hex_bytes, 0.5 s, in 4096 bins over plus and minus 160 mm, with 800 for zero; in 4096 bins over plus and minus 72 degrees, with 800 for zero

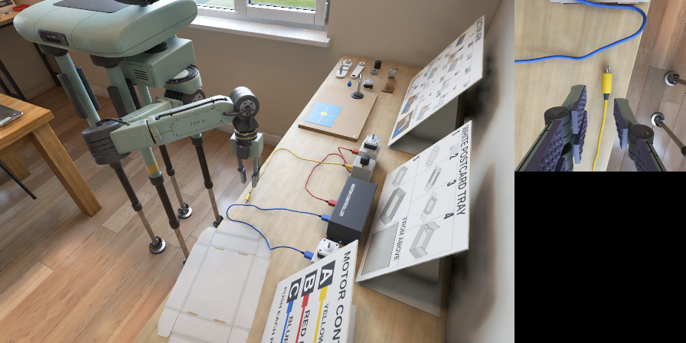R -59 667 662, -1 99 -14, -96 3 27, 26. Base. Camera 750, -4 69 72, 100 5 0

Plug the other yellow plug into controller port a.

83B8408267DC7F8823C91800800800
